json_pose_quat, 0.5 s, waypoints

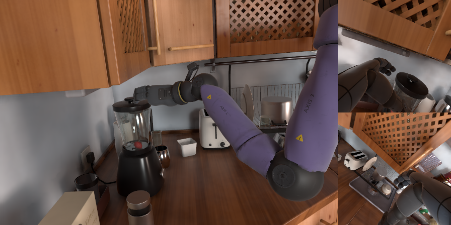R 414 12 571, 0 0 -100, 100 0 0, 83, tips 17 -11 104, 26 92 107, 7 92 107. L 325 660 363, 82 37 -44, 32 -93 -18, 83, tips 17 12 104, 26 -92 107, 7 -92 107. Camera -419 544 512, 96 9 -26, 7 -99 -8
{"right": {"position": [0.414, 0.012, 0.571], "rotation": [0.000, 0.707, 0.707, -0.001], "gripper": 0.083, "thumb": [0.017, -0.011, 0.104], "index": [0.026, 0.092, 0.107], "middle": [0.007, 0.092, 0.107]}, "left": {"position": [0.325, 0.660, 0.363], "rotation": [0.163, -0.843, -0.095, -0.504], "gripper": 0.083, "thumb": [0.017, 0.012, 0.104], "index": [0.026, -0.092, 0.107], "middle": [0.007, -0.092, 0.107]}}

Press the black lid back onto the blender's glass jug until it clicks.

{"right": {"position": [0.415, 0.012, 0.571]}, "left": {"position": [0.323, 0.658, 0.363], "rotation": [0.163, -0.842, -0.097, -0.505], "thumb": [0.017, 0.011, 0.104], "index": [0.026, -0.092, 0.106]}}
